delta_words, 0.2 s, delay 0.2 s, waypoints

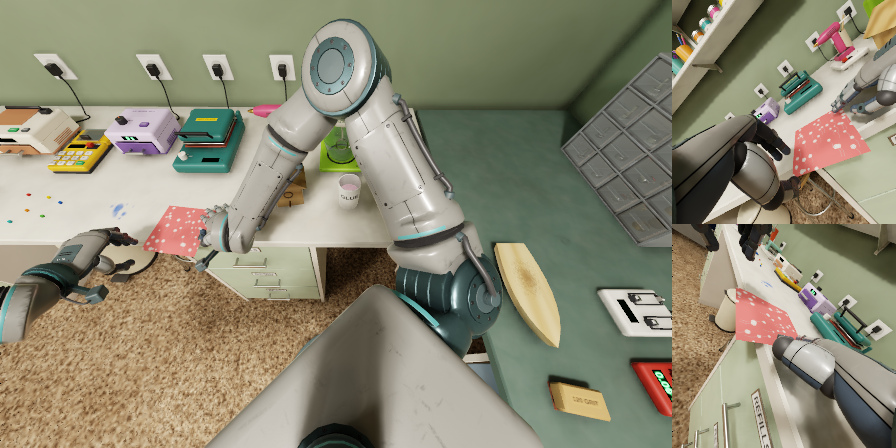R -307 562 304, -11 99 10, -71 -14 69, 45, tips 50 84 72, 27 139 94, 4 150 97, -18 141 93, -39 121 81. L -481 475 223, -6 94 33, 16 34 -93, 32, tips 15 -24 122, 21 -71 123, 4 -71 123, -12 -72 120, -28 -73 108. Camera 1307, 0 85 53, 100 0 0

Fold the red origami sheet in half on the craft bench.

R down 10 close 1t500500500i500500500m500500500r501500500l500500500 L down 1 away 1 open 1t501500500i500500500m500500500r500499500l500500500
